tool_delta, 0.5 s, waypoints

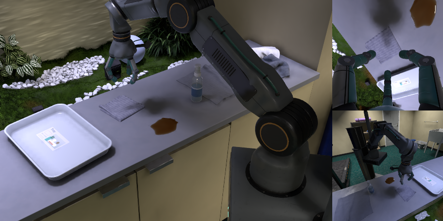R -152 713 1208, 1 100 -1, -26 -1 -97, 59, tips 0 -38 146, 32 19 147, -32 19 147. Camera 865, 0 58 81, 100 1 0

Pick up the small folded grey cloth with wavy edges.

R485476523501499500501t500500500i501500500m499500500
